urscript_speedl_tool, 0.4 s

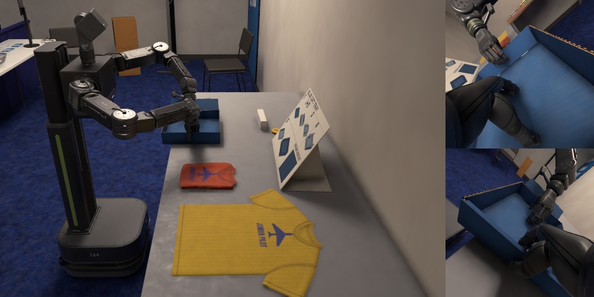R -149 773 1594, 0 100 -1, -3 1 100, 25, tips 13 25 103, 18 62 105, 3 62 105, -10 60 102, -24 59 92. L -164 795 1798, 1 100 -3, -20 3 98, 81, tips 13 9 102, 18 -89 104, 4 -90 105, -10 -90 102, -23 -88 86. Base. Camera 808, 0 46 89, 100 -1 0

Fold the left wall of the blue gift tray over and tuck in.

speedl(in_tool([-0.001, -0.007, 0.002, 0.00, 0.00, 0.00]), a=5) # right
rq_move(172) # right
set_thumb([0.000, -0.011, 0.003]) # right
set_index([0.000, 0.003, 0.000]) # right
set_middle([0.000, 0.000, 0.000]) # right
set_ring([0.000, 0.004, 0.000]) # right
set_little([0.002, 0.005, 0.000]) # right
speedl(in_tool([0.000, 0.000, 0.000, 0.00, 0.00, 0.00]), a=5) # left
rq_move(32) # left
set_thumb([0.000, 0.000, 0.000]) # left
set_index([0.000, 0.000, 0.000]) # left
set_middle([0.000, 0.000, 0.000]) # left
set_ring([0.000, 0.000, 0.000]) # left
set_little([0.000, 0.000, 0.000]) # left
set_base([0.000, 0.000, 0.000])
